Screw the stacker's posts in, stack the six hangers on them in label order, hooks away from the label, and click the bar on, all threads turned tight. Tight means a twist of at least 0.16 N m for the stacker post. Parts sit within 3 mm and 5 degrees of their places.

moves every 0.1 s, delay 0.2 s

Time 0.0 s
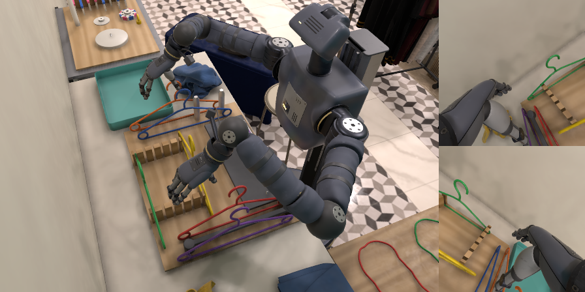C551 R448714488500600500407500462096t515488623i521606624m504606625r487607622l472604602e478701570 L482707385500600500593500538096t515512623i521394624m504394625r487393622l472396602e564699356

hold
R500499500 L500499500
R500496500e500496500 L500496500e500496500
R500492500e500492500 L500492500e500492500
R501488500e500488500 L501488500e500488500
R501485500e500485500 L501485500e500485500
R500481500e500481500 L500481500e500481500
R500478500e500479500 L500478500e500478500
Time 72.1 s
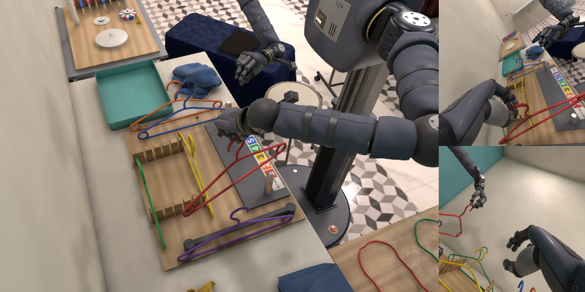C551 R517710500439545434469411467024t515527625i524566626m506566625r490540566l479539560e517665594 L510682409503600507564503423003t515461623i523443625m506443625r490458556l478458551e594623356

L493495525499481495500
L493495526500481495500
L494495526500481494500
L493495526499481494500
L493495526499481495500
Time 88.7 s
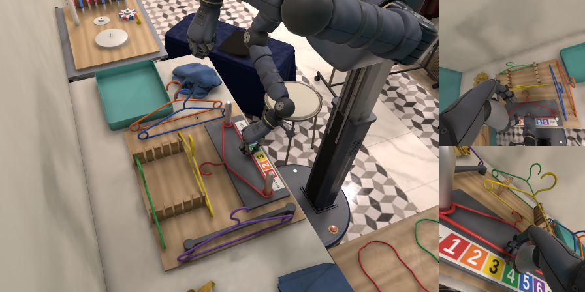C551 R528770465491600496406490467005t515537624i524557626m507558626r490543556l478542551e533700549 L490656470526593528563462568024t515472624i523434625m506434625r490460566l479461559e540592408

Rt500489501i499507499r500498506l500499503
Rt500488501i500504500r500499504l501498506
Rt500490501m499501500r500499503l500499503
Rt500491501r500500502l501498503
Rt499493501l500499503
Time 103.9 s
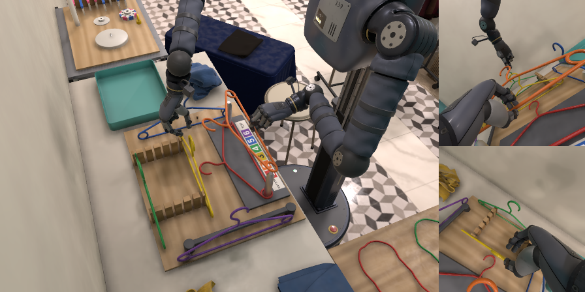C551 R470715444542591500417539461019t515530624i524563625m506564625r490540566l478539559e486632529 L530733464449584482579554529003t514463623i523445625m506445625r490457556l478458551e589697401

hold
R500500499
L499501500501500497500
L498502500503499491500
L498503500505499487500
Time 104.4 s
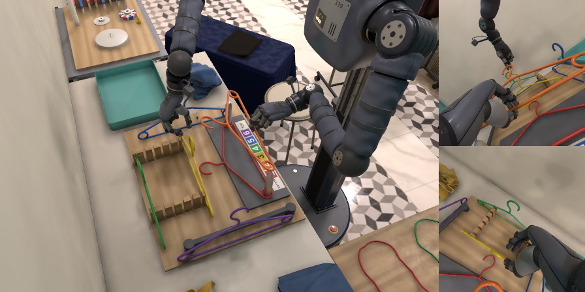C551 R470715445541591500416538461019t515530624i524563625m506564625r490540566l478539559e486632529 L529733464449584482579554529003t514463623i524446625m506444625r490457556l478458551e589697400

L498504501505499486500
R502504500 L498504500504499487500t502485495m500509496
R505511500 L498504500504499489500
R507516500 L498507500503499491500e496497498
R508518499 L499510500503500493500e496497498
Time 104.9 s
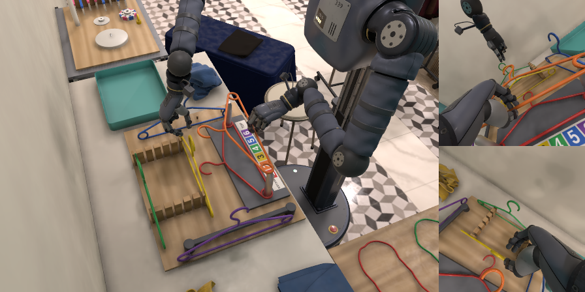C551 R470715445541591500416538461019t515530624i524563625m506564625r490540566l478539559e486632529 L529735464468594488588534534003t513463623i524446625m506444625r490457556l478458551e588696400

R507516499 L499512499502500495500
R507515500 L500515499
R505510500t500503500i500495500m500496500 L500517500
L501520500t503485495
Rt500503501i500495500m500496500 L501530500501500498500
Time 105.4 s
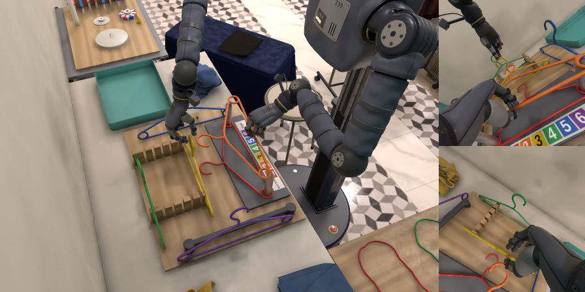C551 R474723445542591501416538461019t515530624i524563625m506564625r490540566l478539559e486637527 L529740464479597492591522536003t514463624i524446625m507444626r490457556l478458551e588696400

Rt500503501i500497500m500495500 L502543500502500495500t504482494i498506498m499508497e503504505
R500500501499500504500t500503500 L499541500502500495500i498504498m499505498e499503505
R501500501496501511500t500504499i499497500m500499500 L499537500502500495500t502490496i499505498e500503506
R502499502494503515500t501510497i499494498m500497498r500500498l501500499 L500532500502500496500t502493497i499504499m499504498e501502506
R503498502494503516500t501515495i498491497m500494497r500500497l501500497 L500526500501500497500t501498499i500501500m500502499
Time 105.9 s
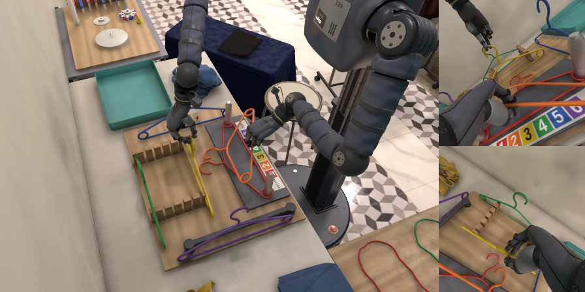C551 R475725445540592500416536461008t515534625i524558626m506558625r490540566l478539559e486637527 L529757464484598494592518536000t515457622i523449624m506449624r490457556l478458551e589698402

R504499501494503517500t502516495m499493497 L500518500501501498500t501499500i499500500m500501500l500500501
R503501501493503517500i498491497m499493497r500500497l501500497e500505505 L500508500501500499500t501504501i500495501m501495501r500502503l500500503
R502500500494502513500m499492496r500500497 Lt500510502i501489501m501489502r500503506l501502506
Rt502512496l500500498 Lt500512501i501487501m500487501r500502509l501503507
R500494499t501510496i498492497m500493497r500500497l500500498 Lt500509501i501489501m500487502l500501503
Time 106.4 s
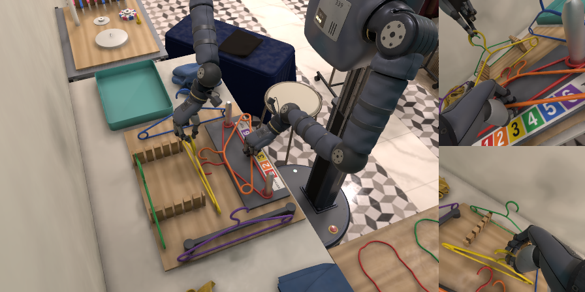C551 R475725445511599488407506463003t515538624i524556626m506557625r490540562l479539556e486637531 L529769464488599496592512536000t515459623i523449624m506449624r490457557l478458552e589699405

R499486500t501508497i499493497m500495498l500500498 Li500495500m500494500r500500504l500500502
R500475500t502512496i498491497m500493497r499501497l500501498 L500494500t500503500i500497500m500497500l500500502
R501464500t502514495i498491496 L500484500l500500502
R501454500l500501499e497469507 L499474500499500501500t500502500l501500501
R500448500i498490496m499492496r500501499l500501499e499464507 L498468499499501502500e496494491
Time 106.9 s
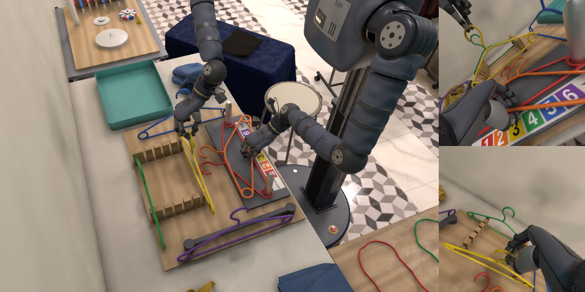C551 R475720445506599485407500463003t515538624i524556625m506556625r490540558l479540553e485634532 L529768464489599496592512536021t515471624i524435625m506434625r490460566l478460558e590699404

R499445500501500499500e500463508 L495462497498501506500e496492490
R498445500501501496500e502464508 L491456495496502512500e496492490
R496452500503502491500r500501499l500501499 L488453495495503517500e496494490
R494462500505503485500 L487451494494503519500e494493489
R492471500506503482500 L485450492494503520500e493491490
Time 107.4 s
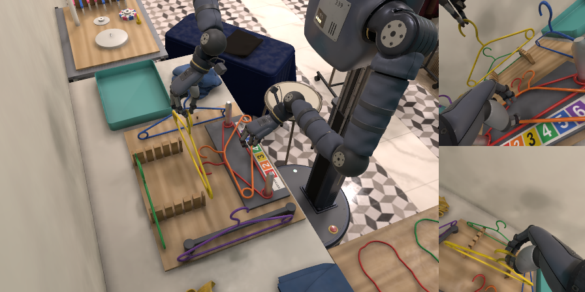C551 R475696445507599486407501464003t515538624i523555625m506556625r490542557l478541551e485616537 L527753463482598494592519535024t515472624i524434625m506434625r490460566l479460559e588696400

R491476499506503481500 L484451492494503520500e492491490
R491477499506503481500 L484451492494503520500e491490490
R493478500506503481500 L485451492493503520500e490490490
R493478501505503482500 L485452492493502519500e490489490
R494480500505503483500 L486454493494502519500e490488490
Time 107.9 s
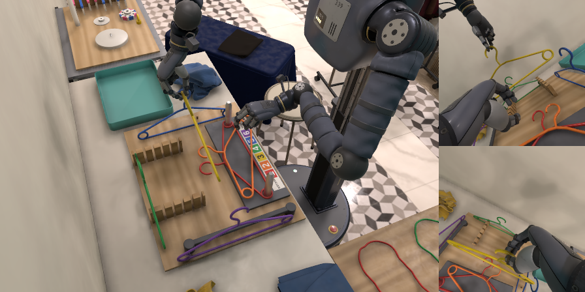C551 R472676445537593494410534471003t515538624i523555625m506556625r490542556l478542551e486609535 L517723458446583485579556525024t515472624i524434625m506434625r490460566l479460559e584691394

R494482500505503485500 L488461494495502516500e491489491
R496487500504502488500 L490471495496502512500
R498491500502501492500 L494482497498501508500
L498492499499501504500
R500499501
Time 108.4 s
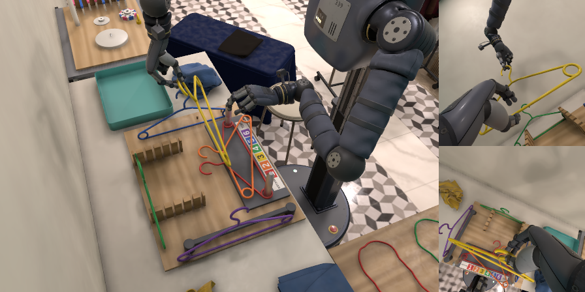C551 R469667445560580499422559479003t515537624i523555625m506556624r490542556l478542551e487610527 L510702455425563480561578516024t515472624i524434625m506434625r490460566l479460559e580686389

hold
hold
L502509501501501496500
L505518502501502491500
L509528504501503486500e505501498
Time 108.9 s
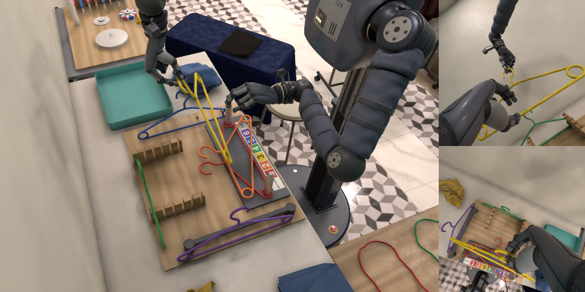C551 R469665446564577500425563480003t515537624i523555625m506556624r490542556l478542551e487610526 L509699454421559480557581514024t515472624i524434625m506434625r490460566l479460559e580685388

L512536506502504482500e505500498
L513542507502505480500e505501498
L513544507502506479500e505501498
L512539506502505481500e503500498
R500499500 L510534505502504483500e501500499
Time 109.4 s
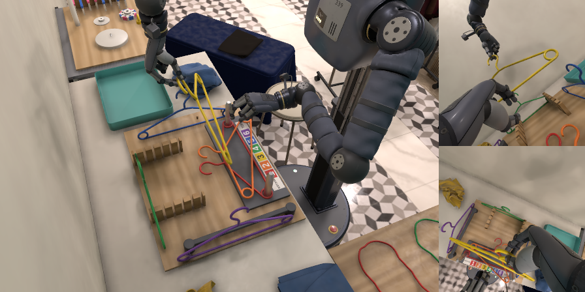C551 R469665445564577500424562480003t515537624i523555625m506556624r490542556l478542551e487610526 L514715457438578487577563512024t515472624i524434625m506434625r490460566l479460559e582686388

L510532505502504484500
L510532506502504484500
L510537506502504482500e497499502
L511542507502505480500e493499503
Rt501514496r500501500 L512543507502506480500e492500504
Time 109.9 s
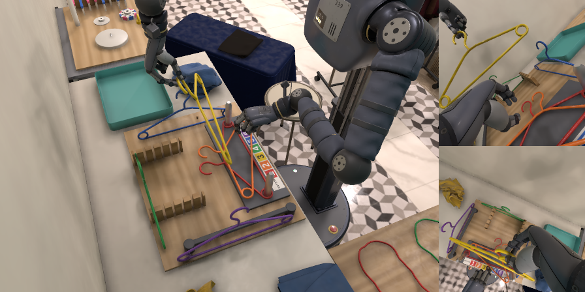C551 R469665445564577500424562480003t515537624i523555625m506556624r490542556l478542551e487610526 L521735460465594494593535507024t515472624i524434625m506434625r490460566l479460559e583686388

L511540507502505481500e492501505
L508531505502504485500
Rt502515494i499492497m500493497 L506522504501503489500
L504511501501501494500
L501503500
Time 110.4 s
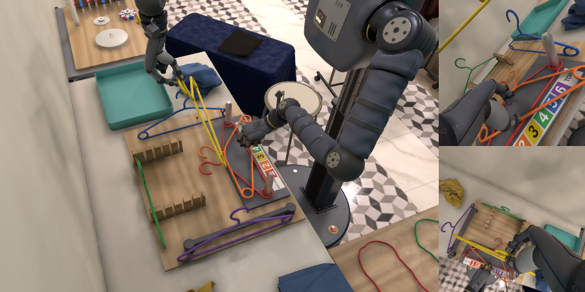C551 R469665445564577500424562480004t514536625i523554625m506555624r490543556l478542551e487610526 L528756464498600499600502499024t515472624i524434625m506434625r490460566l479460559e580687390

L500500500500500500500
hold
hold
hold
L501506497
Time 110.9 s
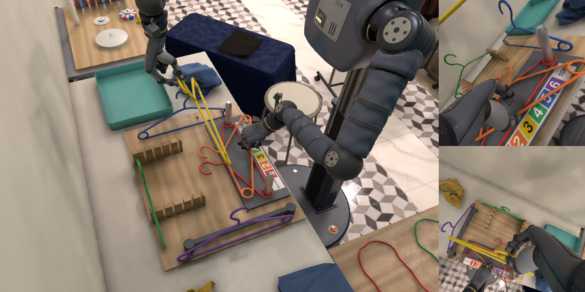C551 R469665445564577500424562480003t514536624i524554625m507556624r490543556l478542551e487610526 L529759464503600500600497498024t515472624i524434625m506434625r490460566l479460559e579687391

L501513494
L501517494
L501517496500500501500
L501516498e501503503
L501513500
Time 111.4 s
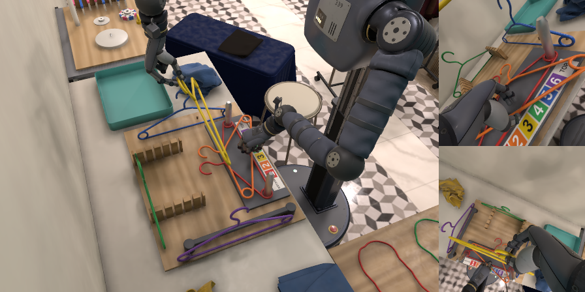C551 R469665445564577500424562480003t514536624i524554625m507556624r490543556l478542551e487610526 L529764463503600500600497498024t515472624i524434625m506434625r490460566l479460559e581688391

L500507500
hold
L500500500
Lt500496500i500504500m500504500
Rt503515495 Lt500495500m500505500
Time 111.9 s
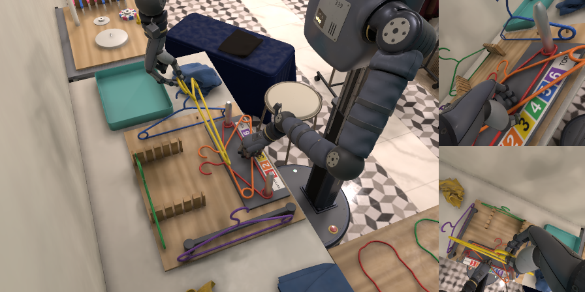C551 R469665446564577500424562480003t514536624i524554625m507556624r490543556l478542551e487610526 L529769462503600500600497498024t515472624i524434625m506434625r490460566l479460559e581689392

Li500505500
Lt500496500i500505500m500505500
Lt500496500i500505500m500505500
Li500505500m500505500
Lt500496500i500501500m500505500
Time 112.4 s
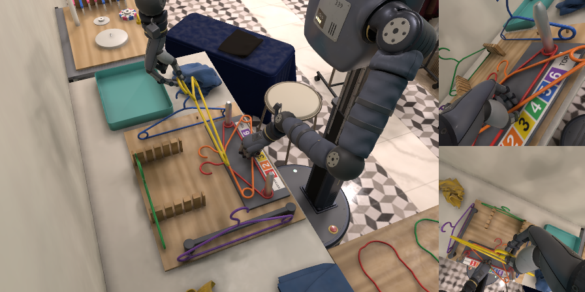C551 R469665445564577500424562480003t515536624i524554625m507555624r490543556l478542551e487610526 L529769462503600500600497498013t515467624i524439625m506439625r490460566l479460559e581689392

Lt500501500m500505500
Lm500503500
Lt500493498i499505499m500502499
Lt501485495i499508497m500503497r500500497l500500498
Lt502480493i498510497m499506496
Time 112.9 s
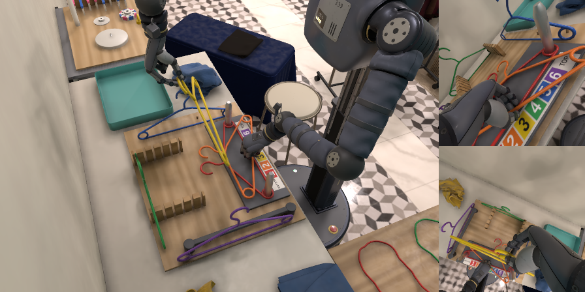C551 R469665445564577500424562480003t515536624i524554625m507555624r490543556l478542551e487610526 L529769462503600500600497498008t515467625i524441626m506446626r490460566l479460559e581689392

Lt502483494i498508497m499507496r500500497l500500497
Lt501485495r500500497
Lm500508496r500500497l501499498
Lr500500497l501499498
hold
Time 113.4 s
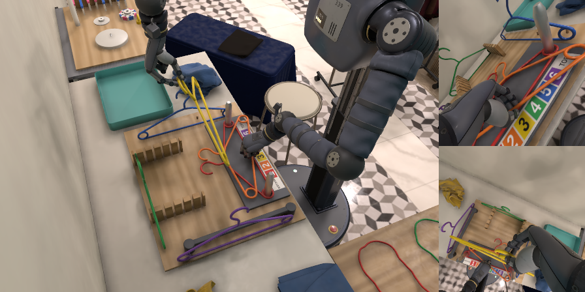C551 R469665446564577500424562480003t515536624i524554625m507555624r490543556l478542551e487610526 L529769462503600500600497498003t515463624i523444625m506445625r490460562l479460556e581689392

L500500500r500499497l500500498
L501495500500500503500
L501489500500500506500r500499498l500500498
L501483500500500508500
L501478500500500508500r499499498l500499498
L501470501500500507500e503495492
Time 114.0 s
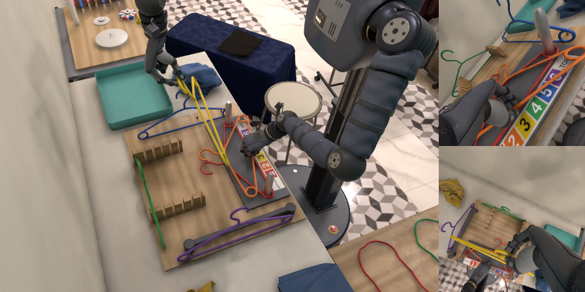C551 R469665446564577500425562480003t515536624i524554625m507555624r490543556l478542551e487610526 L529767462498600500600502498003t515463624i523444625m506445625r491459558l479459553e583689391

L501463500499500506500e500492490
L501460500499500505500r500498499e500491490
L501460500500500505500e500492491
L501459500500500505500e499493492
Rt504516495 L501461500500499505500e499495494
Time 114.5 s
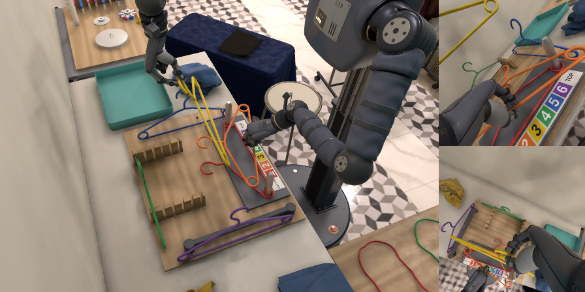C551 R469665445564577500425562480003t515536624i524554625m507555624r490543556l478542551e487610526 L529751462486599499599514498003t515463624i523444625m507445625r490458556l478458551e585686387

L501469501500494504500e499501502
L500480501499490503500e498508510
L500489502499488502500e498512516
L500495502499487502500e499514518
L500497502499486502500e499513519
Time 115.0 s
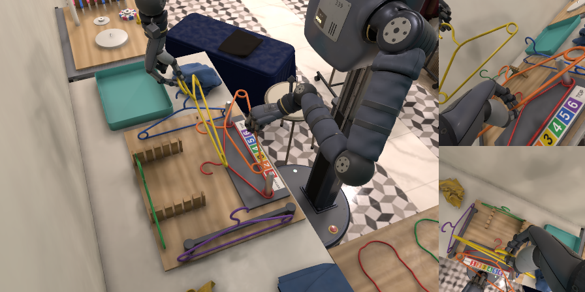C551 R469665445564577500424562480003t516536624i524554625m507555624r490543556l478542551e487610526 L529733462479598497598521505003t515463624i523444625m507445625r490457555l478458551e584685386

L500497501499487501500t500486495i499507498
L500497501499489501500
L500498501499491501500
hold
hold
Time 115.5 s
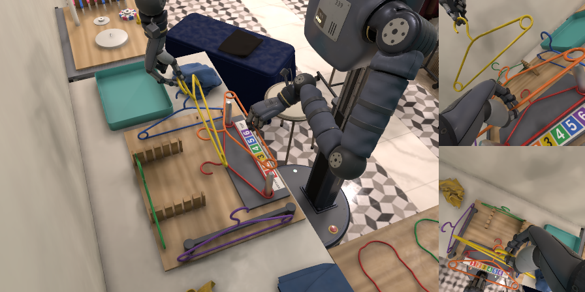C551 R469665445564577500424562480003t516536624i524554625m507555624r490543556l478542551e487610526 L529731463478597491593524527003t515463624i523444625m507445625r490457555l478458551e584692395

hold
L502510498503501500500
L503520497507502500500
Rt502516494i498493497 L502521497
L500515498503501499500
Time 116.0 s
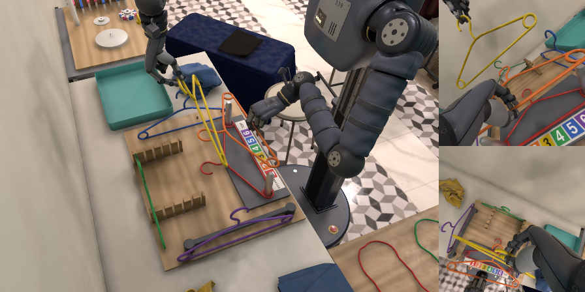C551 R469665446564577500425562480003t516536624i524554625m507555624r490543556l478542551e487610526 L529732463478597491592524531003t515463624i523444626m507445625r490457555l478458551e584693396

L500507500
hold
L500500501
Le496499500
hold
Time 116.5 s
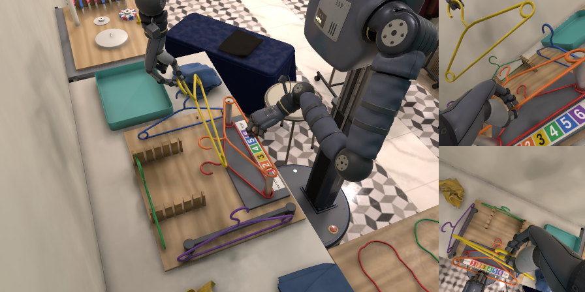C551 R469665445564577500424562480003t516537624i524555625m507555624r490543556l478542551e487610526 L530739462479598497593521530003t515463624i523444626m507445625r490457555l478458551e588692394

hold
L500506500
L500513500
L501519500
L501522500500500499500
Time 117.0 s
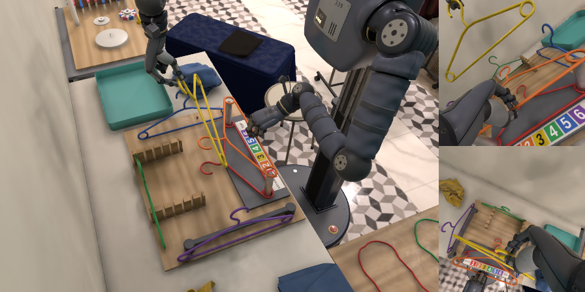C551 R469665445564577500424562480003t516537624i524555625m507555624r490543556l478542551e487610526 L530740462479598497593521531003t515463624i523444626m507445625r490457555l478458551e587692394

Rt501515495 L500531500501500497500e501503505
L499540500502500496500e500504506
L499540500502500495500e500504507
L499535500502500495500e500504507
L499529500502500496500e500503507
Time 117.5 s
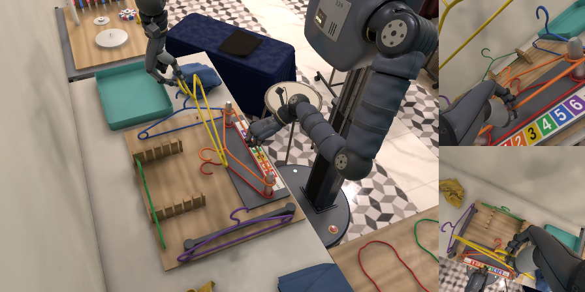C551 R469665445564577500424562480003t515537624i524555625m507555624r490543556l478542551e487610526 L530755462482598498594517531003t515463624i523444626m507445625r490457555l478458551e589694396

L500523500501500497500t500490497i500505498m499506497e500503506
L500513500t500496499i500502499m500502499e499502503
Lt500501500i500499500m500499500
Lt500502500i499498500m500498500
Lt500503500i499497500m500497500
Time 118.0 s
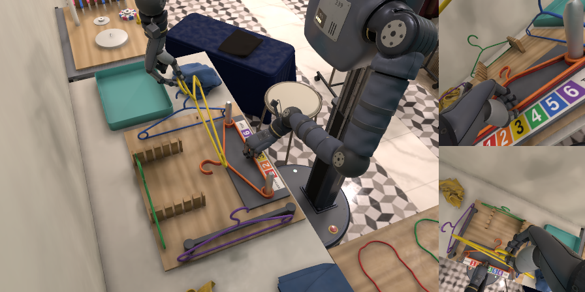C551 R469665446564577500424562480003t515536624i524555625m507555624r490543556l478542551e487610526 L530769462489599500594510531004t515463624i524444625m506445625r490457555l478458551e588696399

Lt500504500i500496500m500496500
Lt500506500i500494500m500493500r500502504l500501504
Lt500504500l500501503
Li500497500r500502507l501502506
Li501499500r500501504l500501503
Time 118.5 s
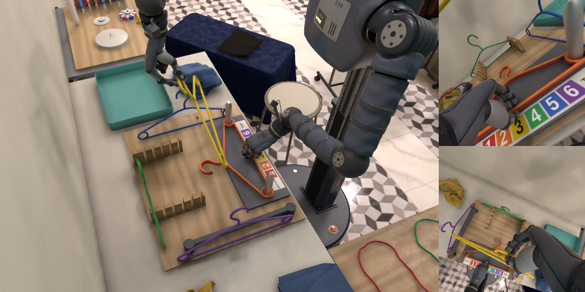C551 R469665445564577500424562480003t515536624i524555625m507555624r490543556l478542551e487610526 L530769462489599500594511531014t515468624i523438626m506439625r490457556l478459552e588696399

Ll500500503
Lr500500502l500500502
Lr500500502
Lr500500502
L501498500t500502500i500498500m500498500r500500502l501500501
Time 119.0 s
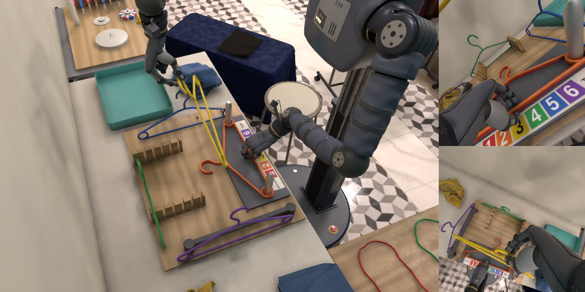C551 R469665445564577500424562480003t515536624i524555625m507555624r490543556l478542551e487610526 L530769462489599500594511531020t515470624i524436626m506436625r490459563l478460558e588696399

L501490500
L500481500
L498472499500500502500
L496466499499500505500e497494491
L491460497497500511500e495494492
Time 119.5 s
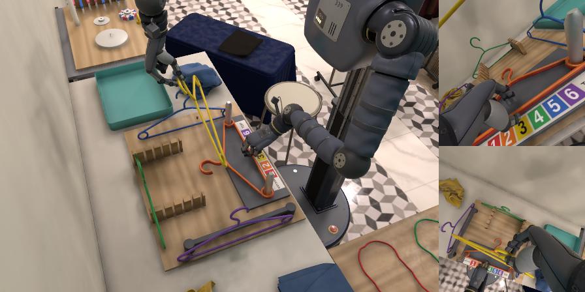C551 R469665446564577500424562480003t515536624i524555625m507555624r490543556l478542551e487610526 L530763462489599500594511531023t515472624i524434626m506434625r490459566l479461559e589695398

L487456495495500516500e496494494
L484454494493501520500e496495495
L482454494492501522500e495495496
L481454494492501523500e493495496
L481453494493501523500e492494495
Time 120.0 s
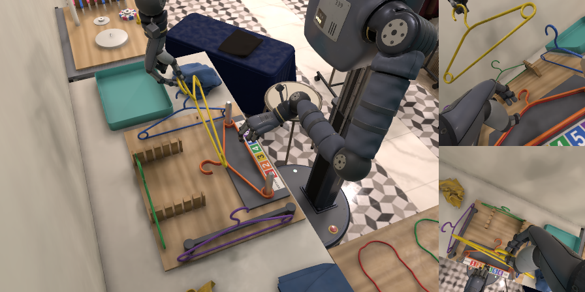C551 R469665445564577500424562480003t515536624i524555625m507555624r490543556l478542551e487610526 L524743460467594494590533529024t515472624i524434626m506434625r490459566l479461559e587692394

L482454494493501523500e491493495
L481454493492501523500e489492495
L481456493492501522500e488491495
L482460494493501520500e489491495
L486468495495501516500e491493496
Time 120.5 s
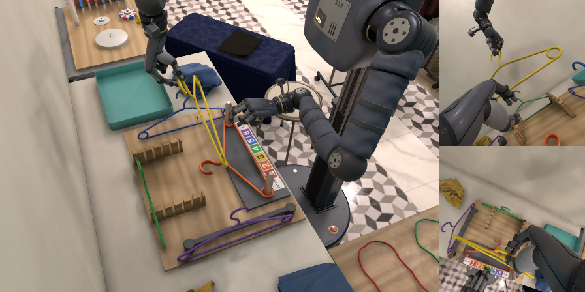C551 R469665445564577500424562480003t515536624i524555625m507555624r490543556l478542551e487610526 L511715456429568482566573519024t515472624i524434626m506434625r490459566l479461559e582689391

L491478497497501511500e493495497
L496489498498500506500
hold
L500500501
L500500501
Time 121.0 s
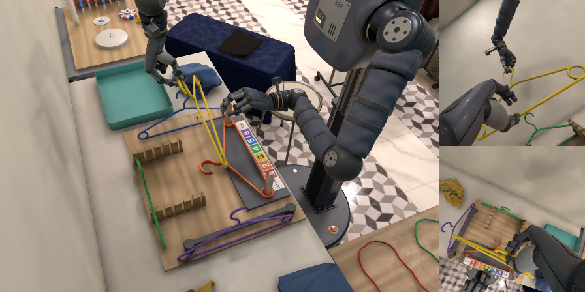C551 R469665445564577500425562480003t515536624i524555625m507555624r490543556l478542551e487610526 L506702453417551479549586513024t515472624i524434626m506434625r490459566l479461559e578685389

hold
hold
L492505498
L484511496499500501500
L479513495499499501500
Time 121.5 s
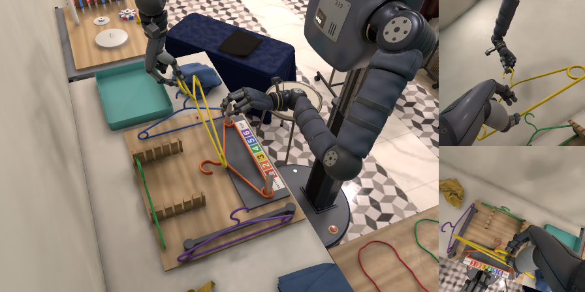C551 R469665446564577500424562480003t515536624i524555625m507555624r490543556l478542551e487610526 L505702454416551479549586513024t515472624i524434626m506434625r490459566l479461559e578685390

L479512495499499501500
L482511496e492497503
L486509496
L492505497
hold
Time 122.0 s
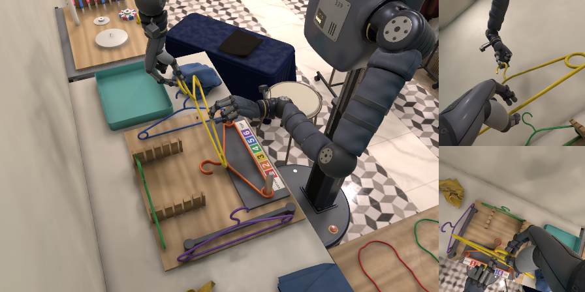C551 R469665445564577500424562480003t515536624i524555625m507555624r490543556l478542551e487610526 L496708451416549477548587512024t515472624i524434626m506434625r490459566l479461559e575685391

hold
Lt500496500i500505500m500504500
Li500506500m500505500
Lt500496500i500506500m500505500
Lt500497500i500506500m500505500
Lt500497500i500506500m500505500
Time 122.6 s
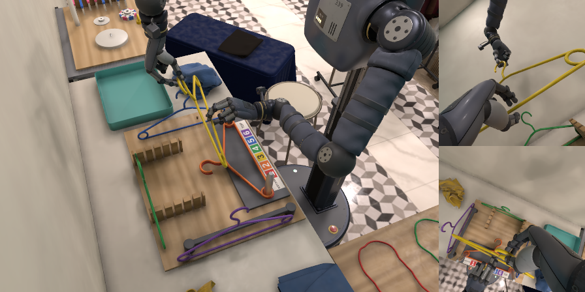C551 R469665445564577500424562480003t515536624i524555625m507555624r490543556l478542551e487610526 L494709450416549477548587512017t515470624i524437626m506437625r490459566l479461559e574685392

Lt500497500i500506500m500505500
Lt500497501i500505500m500505500
Lt500497500i499501499m500505500
Lt500495500m500501500
Lt500494498i499506498m500503498
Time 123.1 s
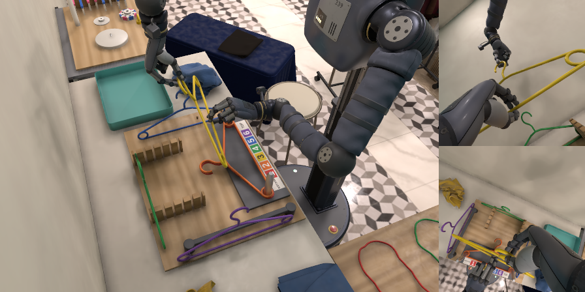C551 R469665445564577500424562480004t515536624i524555625m507555624r490543556l478542551e487610526 L494709450416549477548587512007t515465624i525444626m506444626r490459566l479461559e574685392

Lt501488496i498510497m499506496r500500497l500500498
Lt502484493i498513496m499510495
Li497511496r500500497l501500497
Lm499508496r500500497
Ll501500498
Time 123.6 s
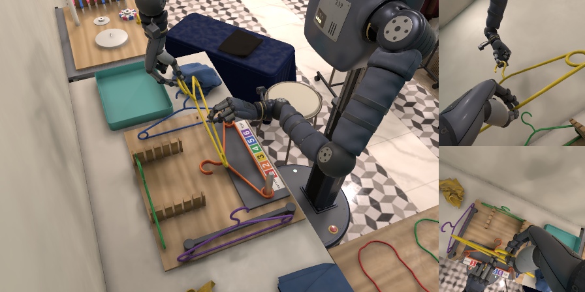C551 R469665446564577500424562480004t515536624i524555625m507556625r490543556l478542551e487610526 L494709450416549477548587512003t515464624i524446626m506445625r490459563l479460558e574685392

Lr500500497l500500498
hold
Rt502512496i499495498m499495497 Lr500500497l500500498
Rt501504499i500498499m500498499
Rt500499500i500501500m500501500 Lr500499498l500499498
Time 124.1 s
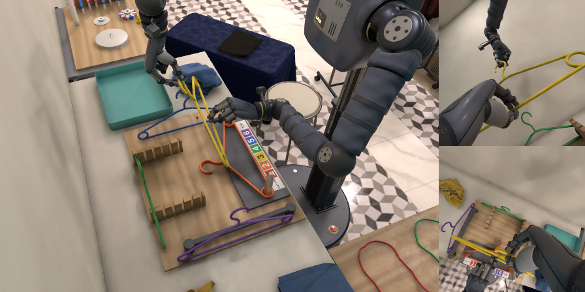C551 R469665445564577500424562480004t515537624i524555625m507556625r490543556l478542551e487610526 L494709450416549477548587512003t515464624i523446626m506445625r490460560l479460555e574685392

Rt500498500i500502500m500502500
Rt500497500i500503500m500503500
Rt500496500i500504500m500504500 Lt501484495m500507497r499499499l500499499
Rt500493500i500509500m500507500r500498504l500498503
Rr500499504l500499503
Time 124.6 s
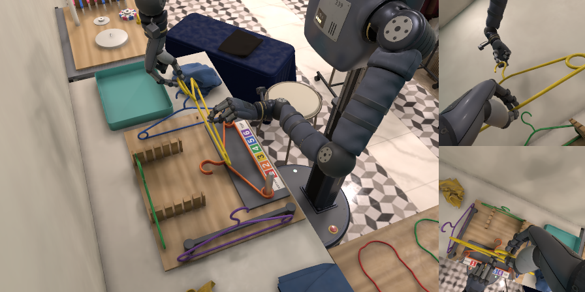C551 R469665446564577500424562480009t515534624i524557625m507559625r490543556l478542551e487610526 L494709450416549477548587512003t515464624i523446626m506446625r491459557l479459552e574685392

Rr500498507l501498506 Lt502483494r500499499
Rm500502500r500500504l501499503
Rr500500503
Rr500500502l500500502
R500499500
